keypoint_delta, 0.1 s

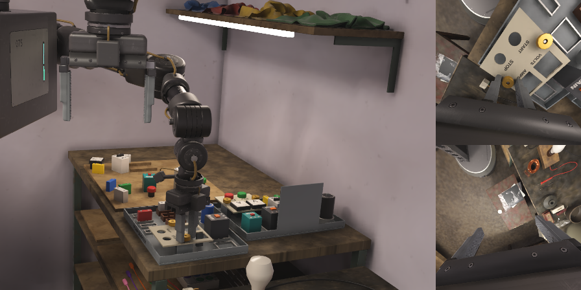R -158 180 850, 0 100 0, 99 0 17, 110. L -41 563 1285, 0 100 0, 66 0 76, 31. Camera 628, 2 25 97, 100 -7 0

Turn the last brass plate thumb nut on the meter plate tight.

R500500500 L499500500483500510519500490
